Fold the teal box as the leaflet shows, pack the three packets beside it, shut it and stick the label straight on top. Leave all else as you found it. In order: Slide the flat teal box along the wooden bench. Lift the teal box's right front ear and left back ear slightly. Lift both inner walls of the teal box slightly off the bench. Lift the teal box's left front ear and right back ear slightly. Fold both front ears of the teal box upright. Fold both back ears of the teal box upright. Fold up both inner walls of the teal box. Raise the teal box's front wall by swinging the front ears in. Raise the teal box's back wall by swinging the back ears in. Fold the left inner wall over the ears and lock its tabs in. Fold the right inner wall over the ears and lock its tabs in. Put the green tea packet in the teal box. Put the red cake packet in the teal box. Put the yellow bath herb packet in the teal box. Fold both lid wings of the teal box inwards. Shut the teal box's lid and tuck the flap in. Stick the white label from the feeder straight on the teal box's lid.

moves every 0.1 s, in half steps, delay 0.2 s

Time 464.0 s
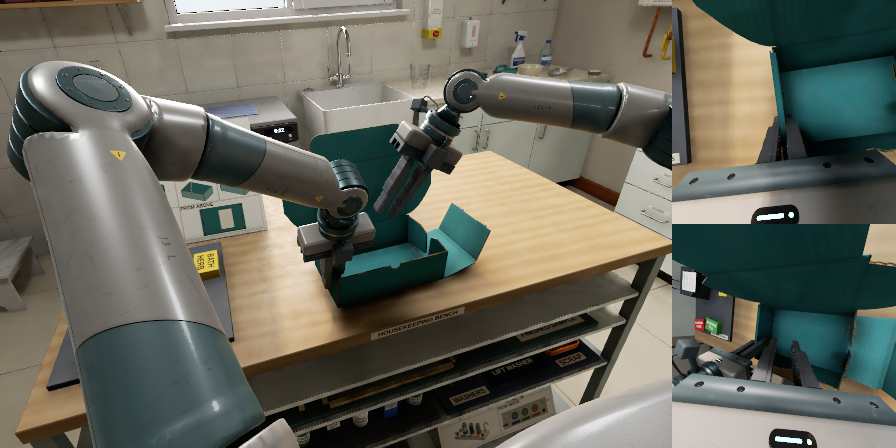C530 R528591423447585498582551527025e640546388 L493623406489594533595500532009e440520338

R667504537509506511506
R666512538509508511500e627550440
R664516539509508511507e618550436 L499500498
R657534536509508511500e610550431
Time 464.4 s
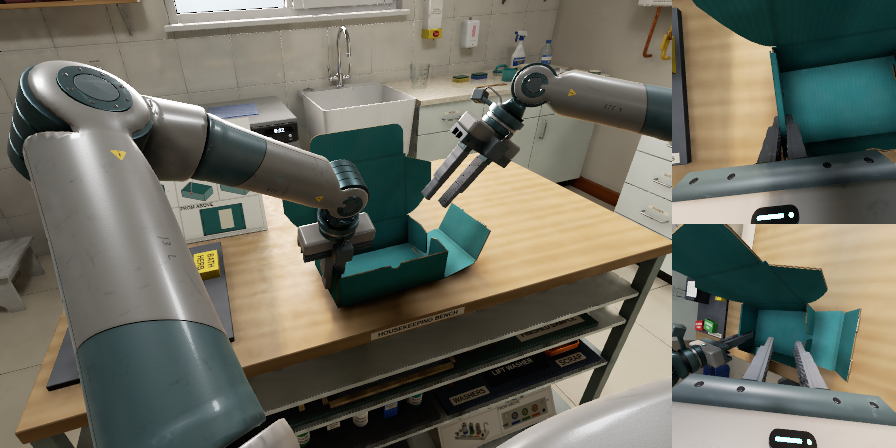C530 R554590429442581504579555526038e663552379 L493623406489594533595500532009e440520338

R643560534509508511506
R609598526509506511500
R572622517506506510507
R536604507505504509500
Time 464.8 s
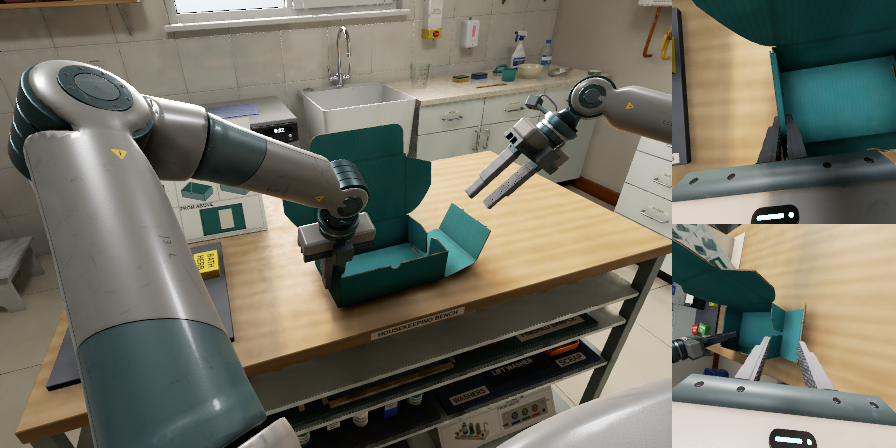C530 R577597435437577510576559526051e679560368 L493623406489594533595500532009e440520338

R514564501
R502524499503502501500
R499506498
hold
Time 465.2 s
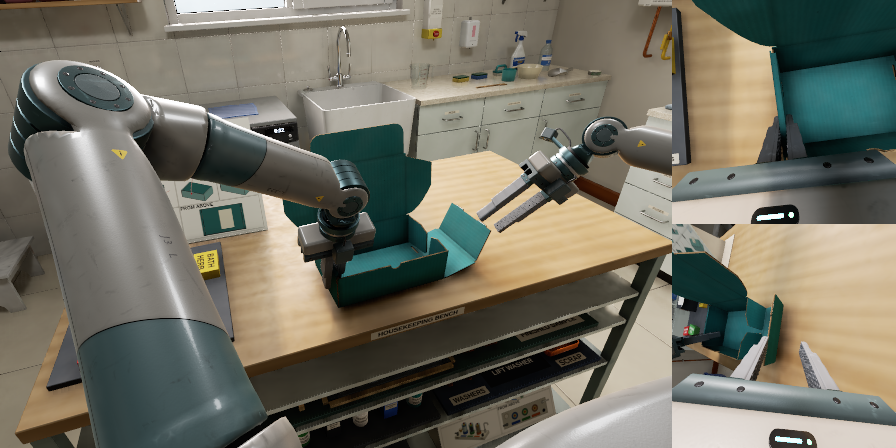C530 R582610436434574513574562525058e684568365 L493623406489594533595500532009e440520338

hold
hold
hold
hold
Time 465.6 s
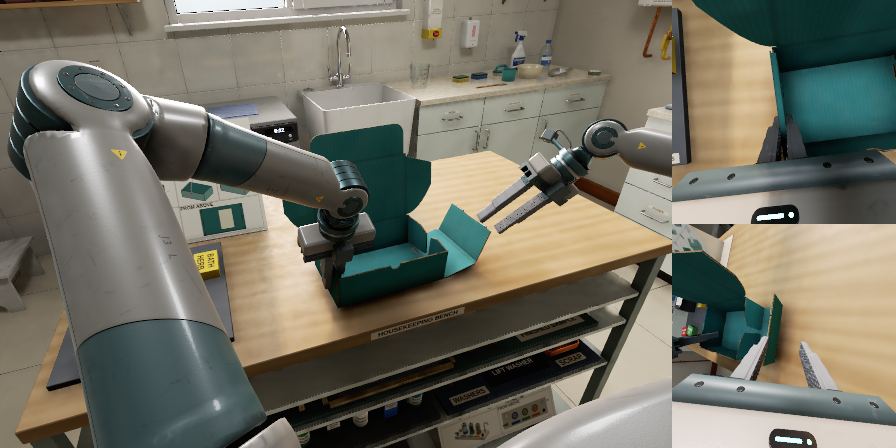C530 R582611436434574514575561525058e684568365 L493623406489594533595500532009e440520338

R496498497 L498500497
L495500496
hold
R496498497
hold
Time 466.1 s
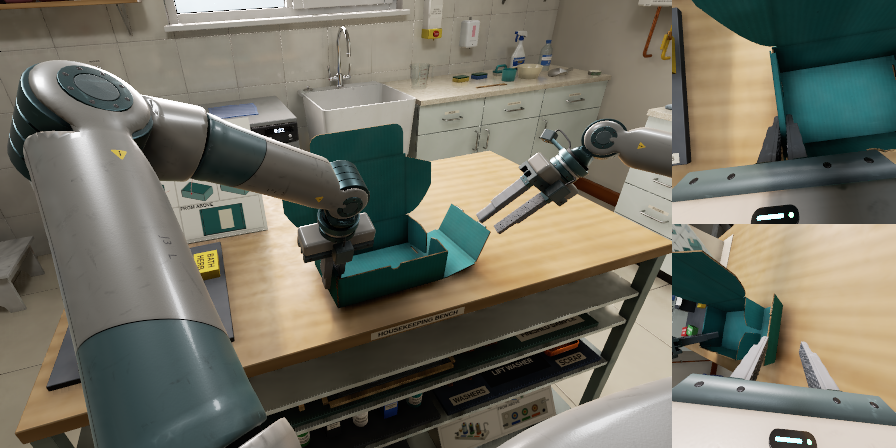C530 R582611436434574514575561525058e684568365 L493623406489594533595500532009e440520338

hold
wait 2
R516514500503502494500
R529530502506502485500
R516552496507502480500e494496506
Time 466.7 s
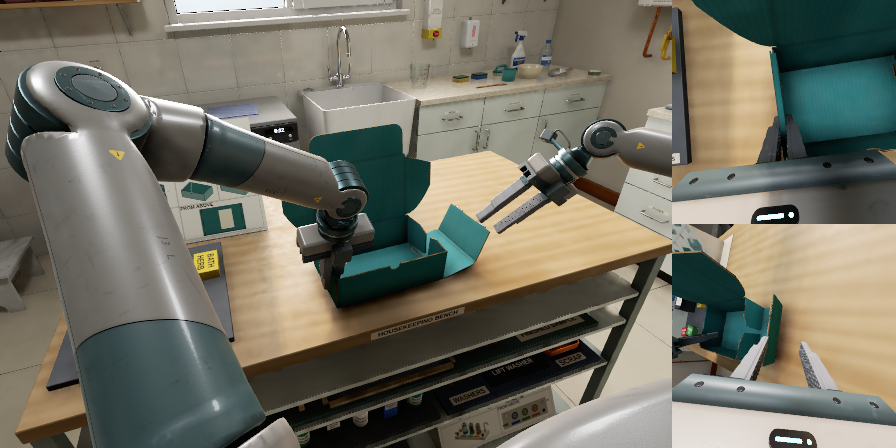C530 R582611436435574514575561525058e684568365 L492623406489594533595500532009e440520338

R489562488506502478500
R458542482502500492500
R442512478497500506500
R432500474491498517500
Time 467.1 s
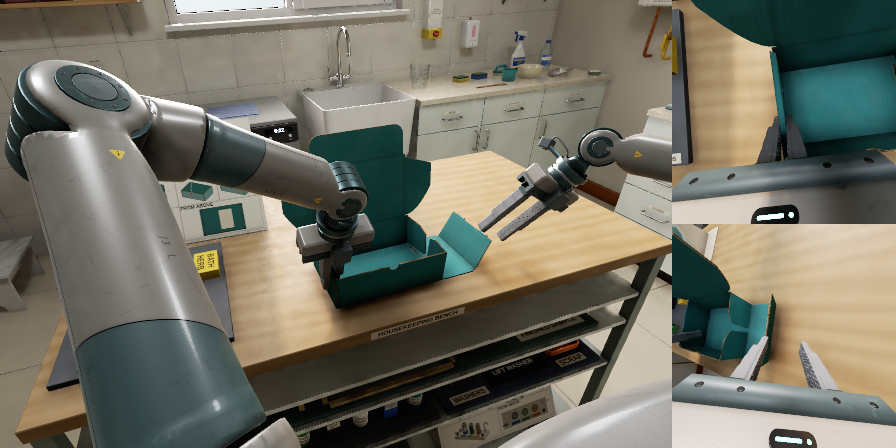C530 R582616435441578518580554526059e684567365 L492623405488594533595500532009e440520338

R426492470489498522500
R415482467488498527500
R404472464487498535500e479520521
R394466463491498528500e472508527 Le503500505
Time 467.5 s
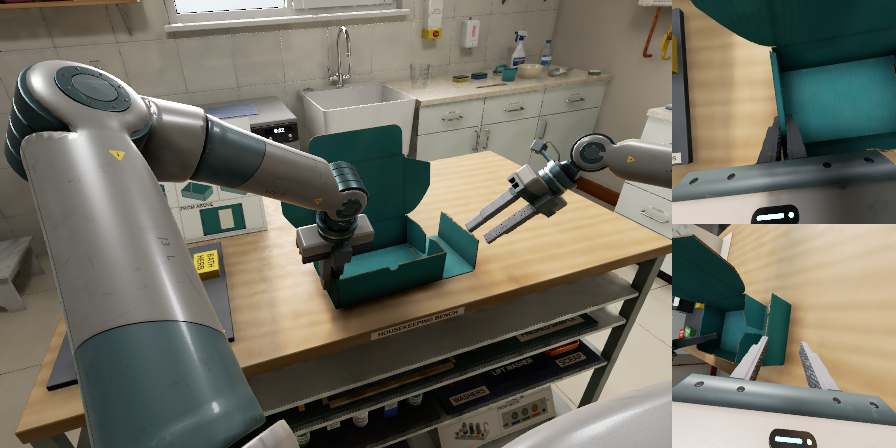C530 R572615432432572514573565523058e682570367 L492623405489594533595500532009e440520338

R394468463e461496536
R403476465501500502500e450480542
R411482468503500489500e441466547
R410496466506498478500e426450553
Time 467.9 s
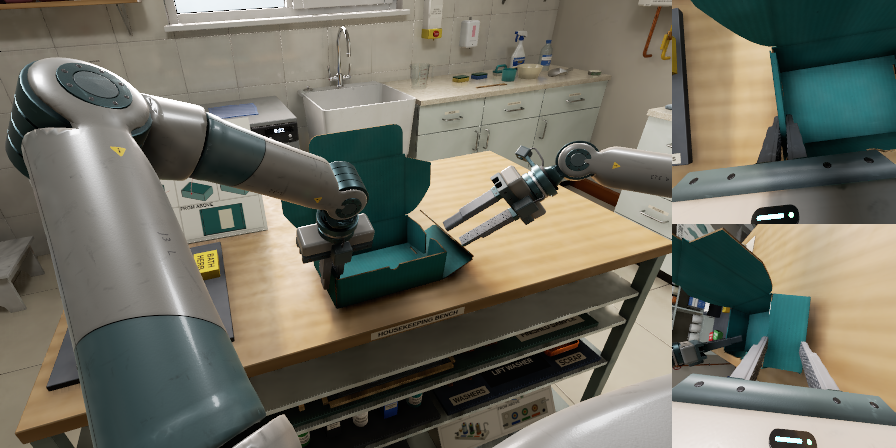C530 R558610428424564512565573521059e678569370 L491623405488594533595501532009e440519338

R409508464506498467505
R420526467510496453500
R437540473513498442503
R460554481514498435500
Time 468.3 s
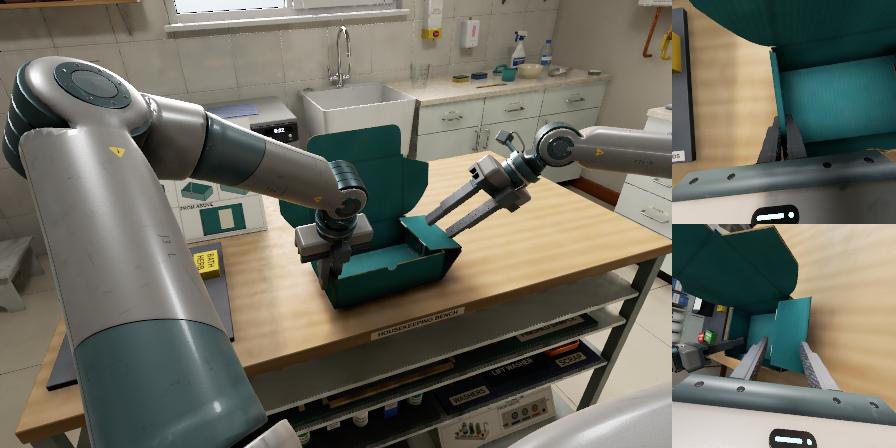C530 R548604424437575517577559526063e667557378 L491623405488594532594501533009e440520338

R478562489517500433497
R487566493517500433500e362434541
R493570495516500438494
R501574497510500453500
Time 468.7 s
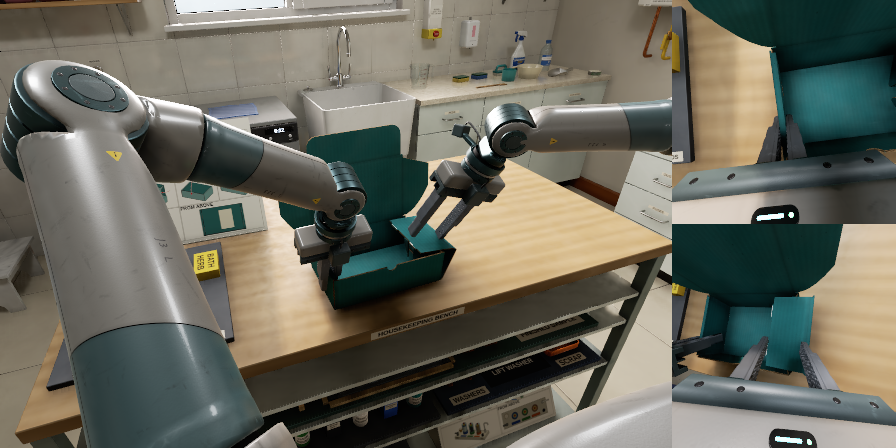C530 R543608423473592529594517531055e647542385 L491623405488594533594501533009e440520338

R506578499505500472487
R514584501498500488500
R502502503498500501500 L502502503500500500500
R502502503497500502500
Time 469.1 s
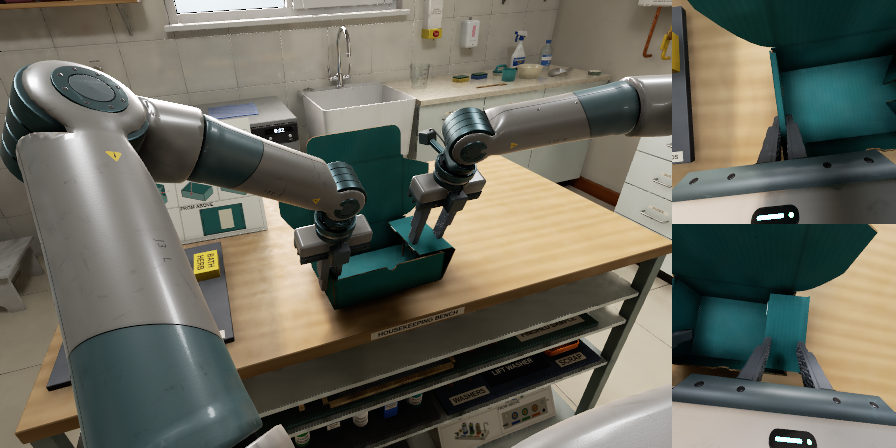C530 R544609423490593537595498531047e634535387 L491623405488594533594501533009e440520338

hold
R499504503499500503505
hold
hold
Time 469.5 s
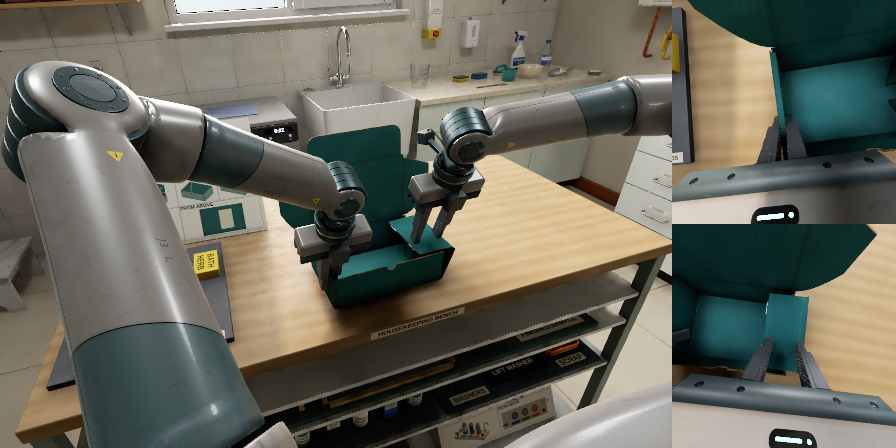C530 R544609423490593536595498531047e634535386 L491623405488594533594501533009e440520338

hold
hold
hold
hold
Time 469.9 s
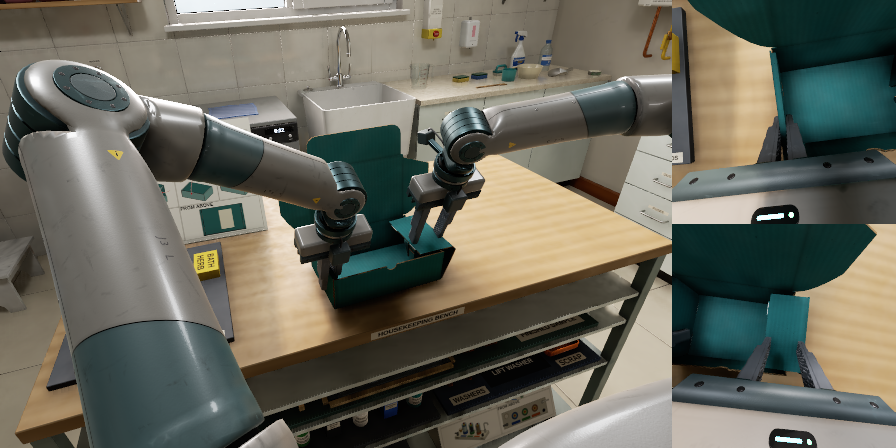C530 R544609423490593536595498531048e634534386 L491623405488594533594501533009e440519338

hold
hold
R505466502499500503476
R514430504498500505479
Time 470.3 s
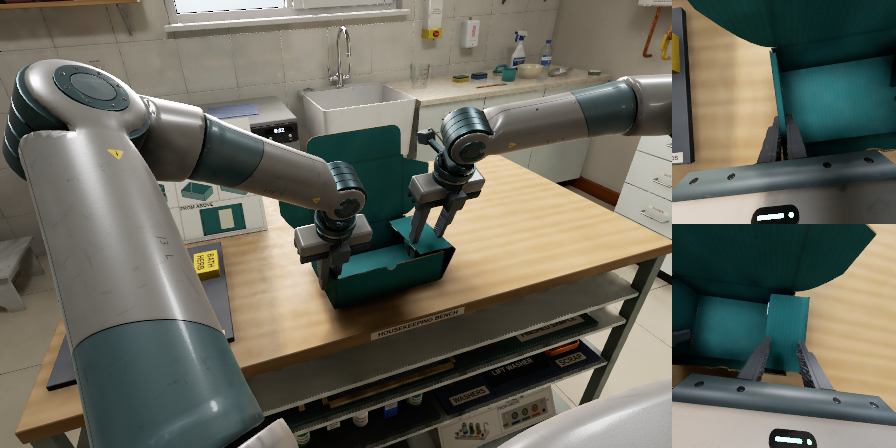C530 R544609423490593536595498531048e634534386 L491623405488594533594501533009e440519338

R541408511492500523500e579490469
R569414516484500541514
R596450524477500561500
R611488530471498576517
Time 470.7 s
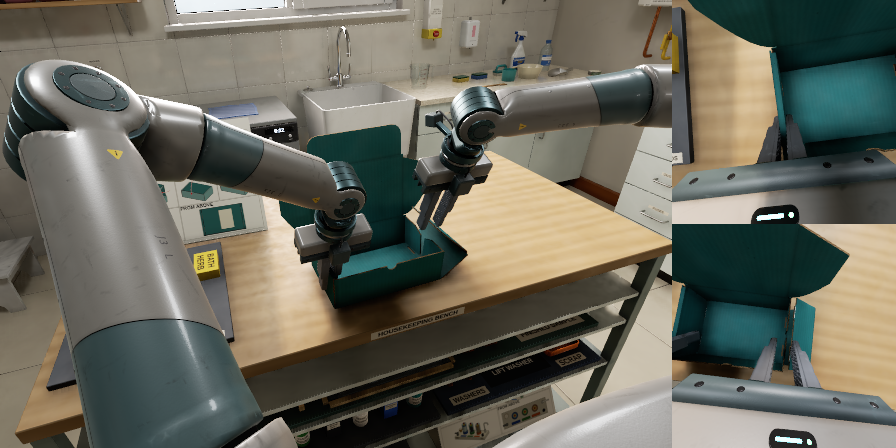C530 R548598425482593533595508531041e643533382 L491623405489594533594500533009e440519338

R612528531470498581500
R603548532472500580500
R573544523480500559500
R542526513489502534500
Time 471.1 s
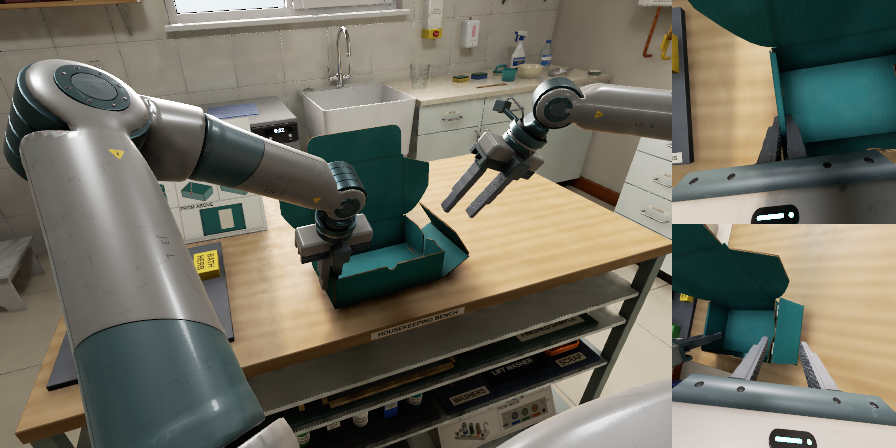C530 R566601430441579516580554526058e673553372 L492623405488594533594501533009e440519338

R514508504
hold
hold
R499498498500500500500
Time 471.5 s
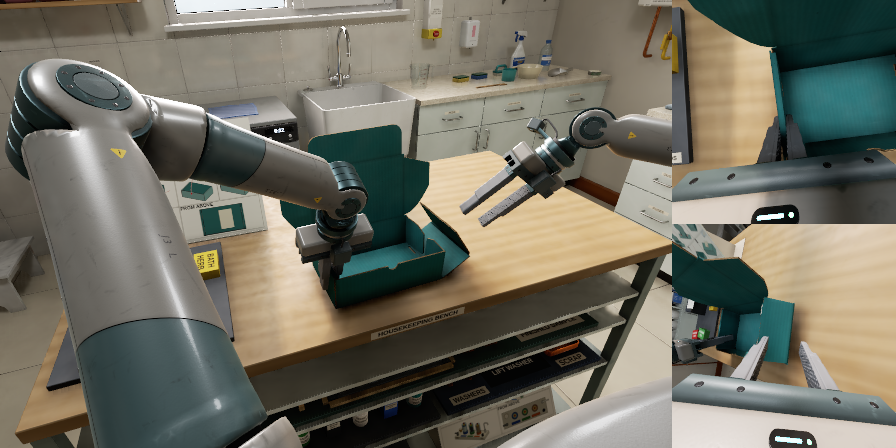C530 R570603431433573514574563524058e680562368 L492623405488594533594500533009e440520338

Re498494501
hold
hold
hold
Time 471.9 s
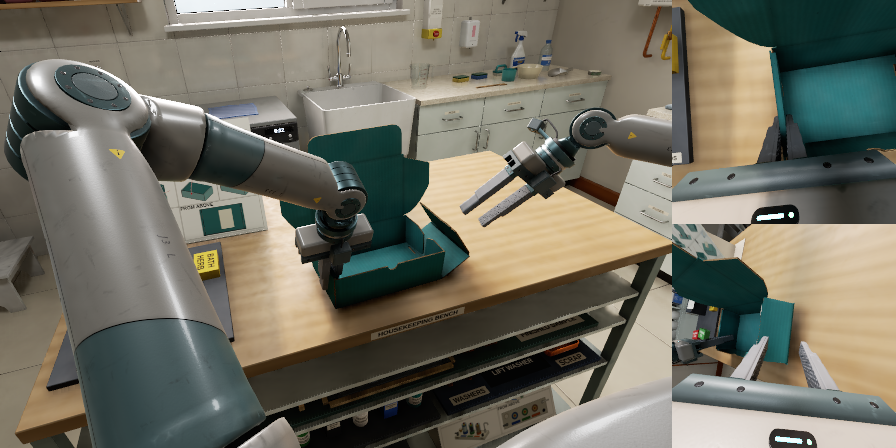C530 R570603431433573514574563524058e680561368 L492623405488594533594500533009e440519338

hold
R488536495495500512500
R478568494493498525500
R464578488491498528500
R453558485492500527500
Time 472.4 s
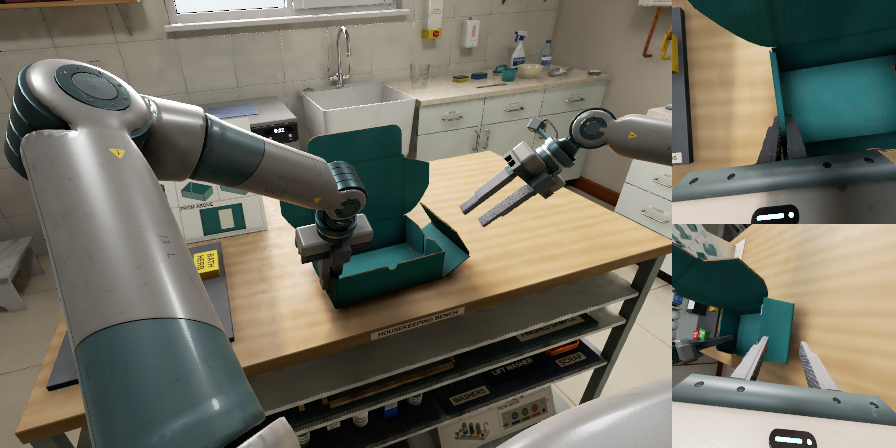C530 R569607431430570513571566523058e681564367 L491623405488594533594500533009e440519338

R437526478
R425500473e473498525
R423482472501500502500
R426472475503500496500
